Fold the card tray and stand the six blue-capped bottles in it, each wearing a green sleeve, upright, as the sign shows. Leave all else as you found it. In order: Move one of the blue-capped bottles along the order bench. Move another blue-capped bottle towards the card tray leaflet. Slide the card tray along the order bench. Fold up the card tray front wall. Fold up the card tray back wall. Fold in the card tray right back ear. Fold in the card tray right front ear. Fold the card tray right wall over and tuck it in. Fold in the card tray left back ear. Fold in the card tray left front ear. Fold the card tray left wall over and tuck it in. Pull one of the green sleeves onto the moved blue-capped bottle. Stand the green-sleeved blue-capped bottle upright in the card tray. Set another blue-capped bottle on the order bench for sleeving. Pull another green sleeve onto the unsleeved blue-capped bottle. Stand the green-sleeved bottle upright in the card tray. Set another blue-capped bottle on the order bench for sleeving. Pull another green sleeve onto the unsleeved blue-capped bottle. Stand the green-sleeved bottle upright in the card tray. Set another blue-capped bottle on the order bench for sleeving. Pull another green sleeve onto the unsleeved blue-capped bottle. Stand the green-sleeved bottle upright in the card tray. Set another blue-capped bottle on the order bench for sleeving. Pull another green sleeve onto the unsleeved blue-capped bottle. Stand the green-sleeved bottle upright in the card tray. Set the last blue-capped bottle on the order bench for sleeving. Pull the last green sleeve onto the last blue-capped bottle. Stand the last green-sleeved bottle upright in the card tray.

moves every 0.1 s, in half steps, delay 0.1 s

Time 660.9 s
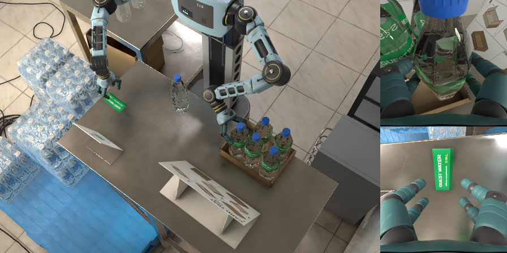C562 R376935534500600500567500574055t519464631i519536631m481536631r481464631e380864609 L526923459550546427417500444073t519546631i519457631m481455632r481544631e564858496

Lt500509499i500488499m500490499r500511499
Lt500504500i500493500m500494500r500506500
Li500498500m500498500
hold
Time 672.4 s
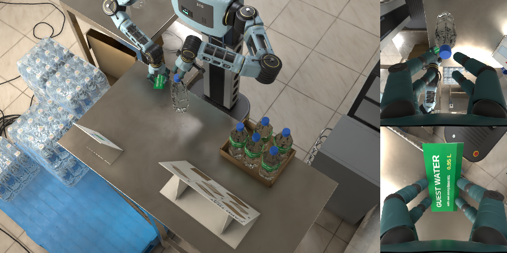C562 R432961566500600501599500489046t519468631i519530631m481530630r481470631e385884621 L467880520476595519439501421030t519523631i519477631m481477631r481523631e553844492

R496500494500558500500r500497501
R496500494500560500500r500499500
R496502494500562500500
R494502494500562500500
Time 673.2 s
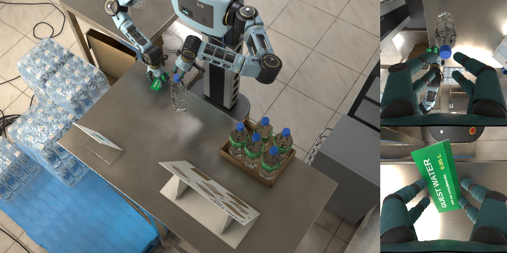C562 R431961563500600501577500436052t519467631i519535631m481534631r481467631e387887623 L467880520476595519439501421030t519523631i519477631m481477631r481523631e553844492

R516502488t500495500i500505499m500505500r500495500
R514502490m500507500
Ri500507500m500508500
R506500498500500500500i500502500m500507500
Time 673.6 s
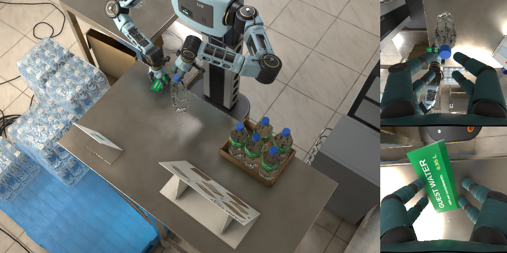C562 R433961561500600500575500434059t519463631i519538631m481535631r481464631e388888621 L467880519476595519439501421030t519523631i519477631m481477631r481523631e552844492

Ri500500501m500506500
R502500502i500499500m500505500
R500496502i500499500m500502500
R500480502i500499500m500498500
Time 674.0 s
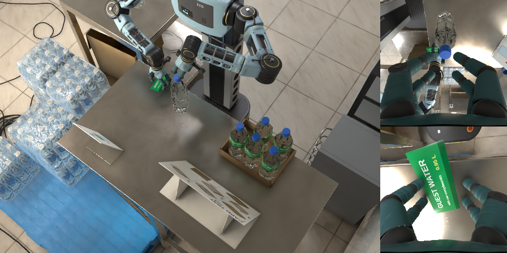C562 R433961561500600500575500434061t519462631i519539631m481542631r481463631e388889620 L467880519476595519439501421030t519523631i519477631m481477631r481523631e553844492

R500458502i500499500m500497500
R500440502m500497500
R502434504500494500500t500505500i500494500m500494500r500505500
R506442510500464500500i500490500m500489500
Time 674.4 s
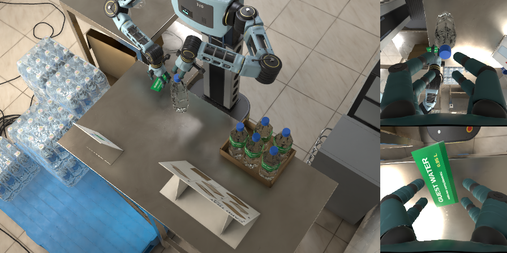C562 R433955561500600500575500434060t519462631i519538631m481539631r481463631e387887621 L467880519476595519439501421030t519523631i519477631m481477631r481523631e553844492

R512454518500428500500t500505500i500495500m500494500r500505500
R516464524500400500500t500505500i500495500m500495500r500505500
R518468526500384500500t500505500i500496500m500496500r500505500e482466490
R518470528500380500500t500503500i500495500m500495500e482462488
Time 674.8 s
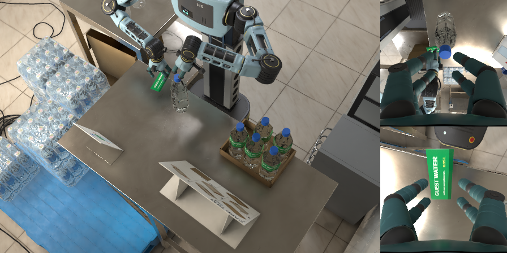C562 R435948564500600500593500465046t519469631i519531631m481531631r481469631e385883621 L467880519476595519439501421030t519523631i519477631m481477631r481523631e553844492

R518472528500378502500t500511498i500482496m500482496r500517496
R518472528502378500500t500504499i500494499m500494499r500506499
R518470528502378500500t500499501i500503501m500503501r500498501
R518470528502378500500m500508502
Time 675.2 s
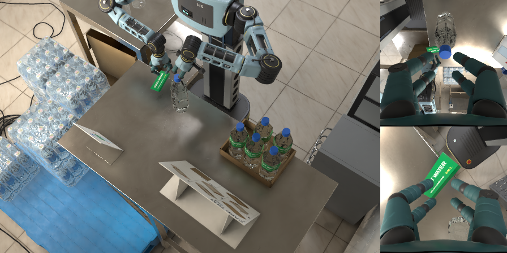C562 R438943568500600500596500529028t519476630i519520630m481521629r481479629e382878619 L467880519476595519439501421030t519523631i519477631m481477631r481523631e553844492

R518472528500384500500t500497501i500506501
R512480522500414500500i500503500
R508488514
R504494506500478500500
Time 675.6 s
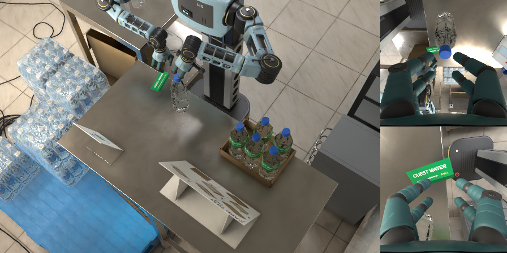C562 R440939571500600500565500576039t519472631i519528631m481528631r481472631e380874618 L467880519476595519439501421030t519523631i519477631m481477631r481523631e553844492

R502498504
hold
hold
R512518514480500518500t500505500i500495500m500495500r500505500
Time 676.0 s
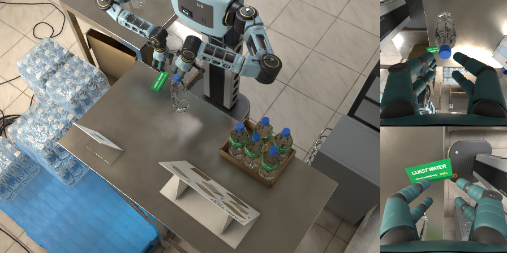C562 R440939572500600500561500580040t519472631i519528631m481528631r481472631e380873618 L467880519476595519439501421030t519523631i519477631m481477631r481523631e553844492

R522536526460500534500
R534548536442500546500t500505500i500495500m500495500r500505500
R538552540434500550500t500505500i500495500m500495500r500505500
R542552542430500550500t500501500i500498500m500498500r500502500
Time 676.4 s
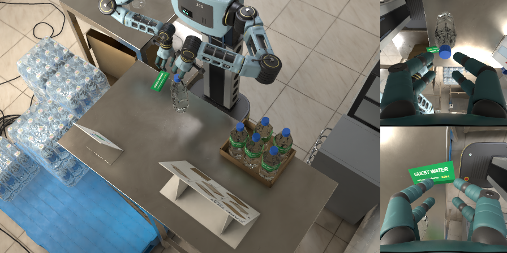C562 R442945575483597481558525577030t519477631i519523631m481523631r481477631e382878617 L467880519476595519439501421030t519523631i519477631m481477631r481523631e553844492

R540552540430500550500t500503499i500496499m500496499r500504499e580610492
R532546536432496546500t500501500i500499500m500499500r500501500e578604520
R520542530436492542500t500503499i500497499m500497499r500503499e568588544
R508540528440488540500e556568560
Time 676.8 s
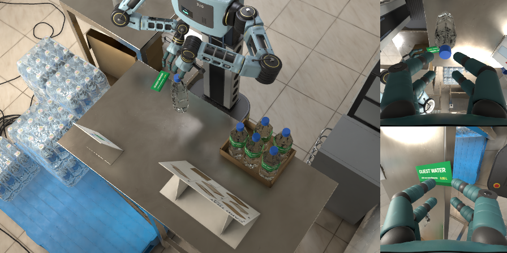C562 R446952579461577450546564562024t519480631i519520631m481520631r481480631e393893615 L467880519476595519439501421030t519523631i519477631m481477631r481523631e552844492

R500540526442486538500t500499500i500501500m500501500r500499500e550554564
R498540526444486538500t500501500i500498500m500498500r500502500e548548566
R496538524444484536500e548542566
R492534522448482534500i500498500e540532564
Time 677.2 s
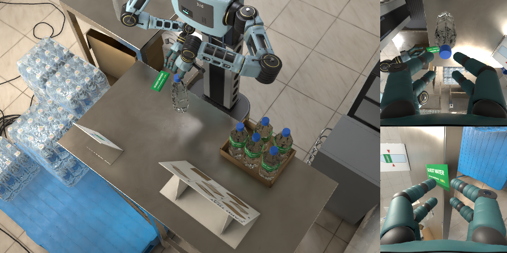C562 R446958582451549428527587541021t519481630i519519630m481518630r481481630e401903625 L467880520476595519439501421030t519523631i519477631m481477631r481523631e552844492

R486528520452480530500t500499501i500501501m500501501r500499501e532522562
R482526516454480526500e528514558
R480522514458480522500e526510550
R486516512470484516500r500499500e518508536
